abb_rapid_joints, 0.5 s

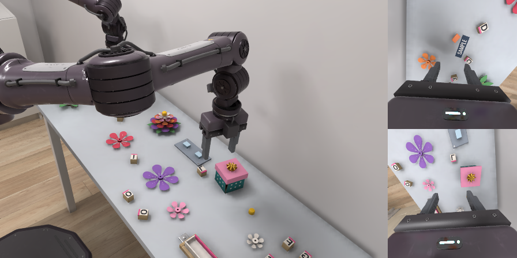R joints 127 63 -133 79 -84 17 30, 486 -485 174, -1 0 -100, 94 -33 -1, 70. L joints 108 16 -122 78 -67 22 70, 561 99 108, 0 0 -100, -99 -14 0, 60. Torso joints 724. Base. Camera -38 -865 733, 59 53 -61, 71 -70 7
T_ROB_R: MoveAbsJ [126.6,63.4,-133.0,79.2,-84.2,16.9,29.6], vmax, fine, tool0;
T_ROB_R: g_MoveTo 69.8;
T_ROB_L: MoveAbsJ [107.9,15.5,-122.3,77.5,-66.6,22.4,70.1], vmax, fine, tool0;
T_ROB_L: g_MoveTo 59.6;
Set_torso [723.8];
Set_base [0.0,0.0,0.0];

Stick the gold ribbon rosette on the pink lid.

Stop;
